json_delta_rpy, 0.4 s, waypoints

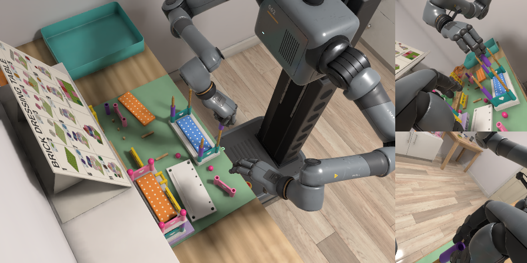R 374 91 260, -2 1 -100, -55 84 3, 8, tips 17 34 124, 25 60 125, 6 57 125, -14 42 56. L 396 308 247, 13 -32 -94, -36 87 -35, 96, tips 17 13 122, 29 -106 123, 6 -107 125, -18 -107 121. Base. Camera 860 647 1415, -29 -41 -86, -87 49 6

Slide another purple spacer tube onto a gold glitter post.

{"right": {"position": {"x": 0.3, "y": 0.6, "z": -10.0}, "rotation": {"roll": 0.0, "pitch": -0.1, "yaw": 0.0}, "grip": 0.00, "thumb": {"thumb_x": 0.1, "thumb_y": 10.6, "thumb_z": -2.9}, "index": {"index_x": 0.0, "index_y": -4.4, "index_z": -1.8}, "middle": {"middle_x": 0.0, "middle_y": -5.8, "middle_z": -1.9}, "ring": {"ring_x": 0.1, "ring_y": -0.3, "ring_z": 0.2}}, "left": {"position": {"x": -0.1, "y": -0.1, "z": 0.1}}}
